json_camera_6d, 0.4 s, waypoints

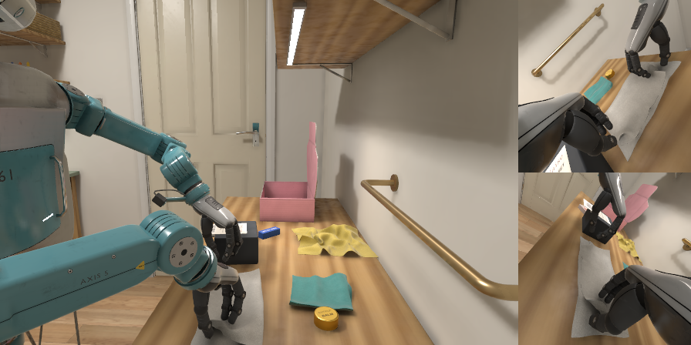R -71 261 542, 1 98 20, 55 -18 82, 32, tips 15 23 125, 21 70 126, 4 70 125. L -89 191 726, 4 98 18, -95 -2 32, 11, tips 15 -34 124, 21 -60 125, 4 -60 125. Base. Camera 378, 0 -98 -19
{"right": {"position": [-0.071, 0.261, 0.542], "rotation": [-0.834, -0.104, 0.541, 0.551, -0.176, 0.816], "gripper": 0.032, "thumb": [0.015, 0.023, 0.125], "index": [0.021, 0.070, 0.126], "middle": [0.004, 0.070, 0.125]}, "left": {"position": [-0.089, 0.191, 0.726], "rotation": [-0.318, 0.178, -0.931, -0.947, -0.021, 0.320], "gripper": 0.011, "thumb": [0.015, -0.034, 0.124], "index": [0.021, -0.060, 0.125], "middle": [0.004, -0.060, 0.125]}, "base": [0.000, 0.000, 0.000]}

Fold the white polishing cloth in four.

{"right": {"position": [-0.071, 0.262, 0.543], "rotation": [-0.834, -0.104, 0.542, 0.552, -0.175, 0.815], "gripper": 0.022, "thumb": [0.015, 0.029, 0.125], "index": [0.021, 0.065, 0.125], "middle": [0.004, 0.066, 0.126]}, "left": {"position": [-0.089, 0.191, 0.726], "rotation": [-0.318, 0.178, -0.931, -0.947, -0.021, 0.320], "gripper": 0.012, "thumb": [0.015, -0.034, 0.124], "index": [0.021, -0.059, 0.125], "middle": [0.004, -0.061, 0.126]}, "base": [0.000, 0.000, 0.000]}
